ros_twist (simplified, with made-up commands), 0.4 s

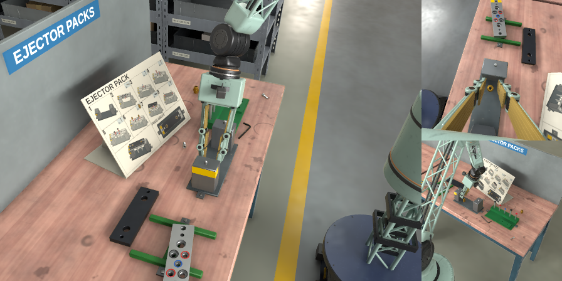R 360 -738 87, 39 1 -92, 3 -100 0, 36. Camera 1184 -546 821, -76 -18 -63, -28 96 6

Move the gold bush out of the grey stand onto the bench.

twist: {linear: {x: -0.002, y: 0.002, z: -0.031}, angular: {x: 0.00, y: 0.00, z: 0.00}}
gripper: {position: 0.036}
